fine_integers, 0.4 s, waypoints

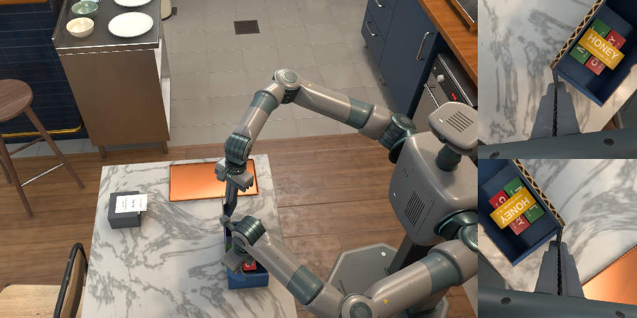R 701 -166 178, 15 10 -98, 59 -81 0, 2. L 736 77 178, 11 -14 -98, -80 -61 0, 2. Base. Camera 870 715 1439, -15 -64 -75, -97 23 -1
70144,-16612,17774,-29251,-9552,-2660,189,73633,7675,17821,27366,-13575,2424,189,0,0,0

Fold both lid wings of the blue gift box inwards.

69316,-15344,17746,-30824,-4253,-3174,0,72462,6777,17696,29577,-8551,2989,0,2,9,-1
